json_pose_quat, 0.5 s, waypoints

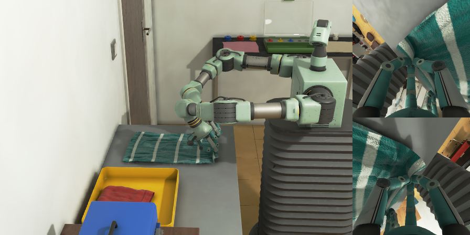R 438 -79 844, -54 3 -84, -84 6 54, 2, tips 0 -12 145, 7 3 147, -8 3 147. L 449 71 844, -54 3 -84, 84 -6 -54, 3, tips 0 11 145, 9 -5 147, -7 -4 148. Base. Camera 445 1838 1891, 9 -89 -45, -100 -8 -2
{"right": {"position": [0.438, -0.079, 0.844], "rotation": [0.194, 0.655, -0.701, -0.206], "gripper": 0.002, "thumb": [0.000, -0.012, 0.145], "index": [0.007, 0.003, 0.147], "middle": [-0.008, 0.003, 0.147]}, "left": {"position": [0.449, 0.071, 0.844], "rotation": [0.205, -0.700, -0.656, 0.194], "gripper": 0.003, "thumb": [0.000, 0.011, 0.145], "index": [0.009, -0.005, 0.147], "middle": [-0.007, -0.004, 0.148]}, "base": [0.000, 0.000, 0.000]}

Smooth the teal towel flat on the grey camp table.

{"right": {"position": [0.470, -0.078, 0.841], "rotation": [0.230, 0.643, -0.689, -0.244], "gripper": 0.038, "thumb": [0.000, 0.014, 0.128], "index": [-0.029, -0.017, 0.112], "middle": [0.029, -0.017, 0.112]}, "left": {"position": [0.481, 0.070, 0.841], "rotation": [0.246, -0.687, -0.645, 0.230], "gripper": 0.036, "thumb": [0.000, -0.015, 0.128], "index": [-0.026, 0.015, 0.114], "middle": [0.029, 0.017, 0.113]}}
